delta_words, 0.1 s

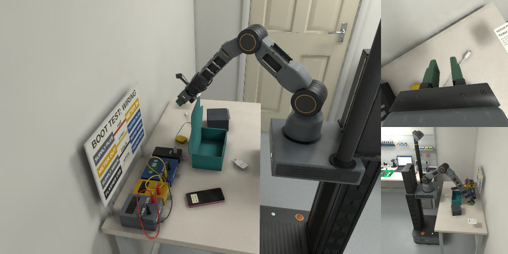R -77 718 1298, -52 76 39, 55 -6 83, 27. Base. Camera 1682, -2 56 83, 100 4 0

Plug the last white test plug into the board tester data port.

R right 2 down 6 away 13 cw 6 B500500500
